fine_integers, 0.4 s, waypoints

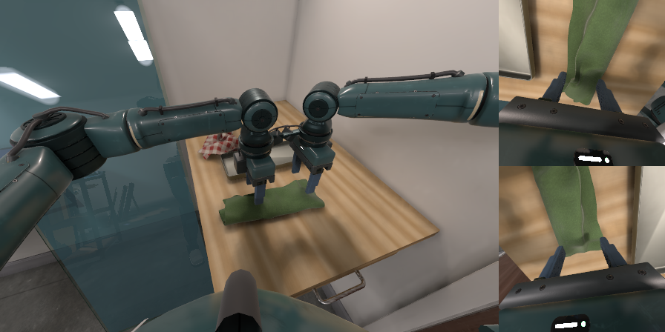R 465 -156 886, 0 0 -100, 96 26 0, 66. L 432 -27 886, -1 0 -100, -97 -26 0, 57. Base. Head -2 42. Camera 113 -3 1251, 74 -3 -67, -4 -100 0
46547,-15581,88589,19054,24951,-59,6585,43200,-2721,88612,24905,-19148,-113,5671,0,0,0,-366,7313

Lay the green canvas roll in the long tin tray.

44802,-14586,88814,19446,24629,-54,9272,42032,-1573,88767,24591,-19556,-98,8058,-11,20,3,-370,7314
